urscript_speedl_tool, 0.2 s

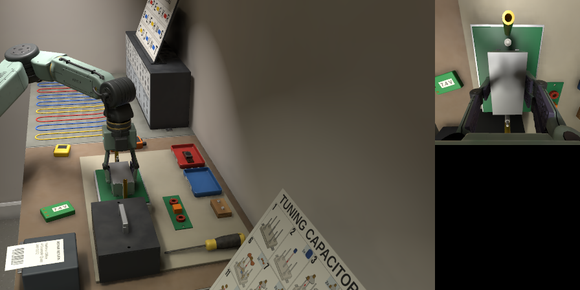R -220 670 1099, 1 100 0, 95 -1 31, 55. Base. Camera 750, 3 45 89, 100 -7 0

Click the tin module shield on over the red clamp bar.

speedl(in_tool([0.000, 0.002, 0.000, 0.00, 0.00, 0.00]), a=5)
rq_move(97)
set_base([0.000, 0.000, 0.00])
